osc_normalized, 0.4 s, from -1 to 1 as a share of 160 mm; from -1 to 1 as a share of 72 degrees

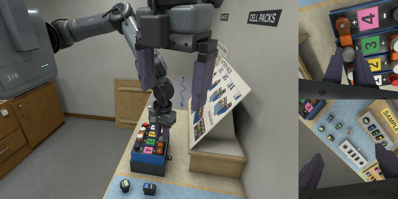R 604 -217 453, 2 6 -100, 85 -53 -1, 94. L 559 45 134, 0 0 -100, -92 38 0, 22. Base. Camera 621 -468 563, -19 87 -45, 98 20 -2

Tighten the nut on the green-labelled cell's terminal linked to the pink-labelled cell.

[0.000, 0.000, 0.000, 0.000, 0.000, 0.000, -1.00, 0.000, -0.003, 0.005, -0.001, 0.002, -0.372, 0.21, 0.000, 0.000, 0.000]
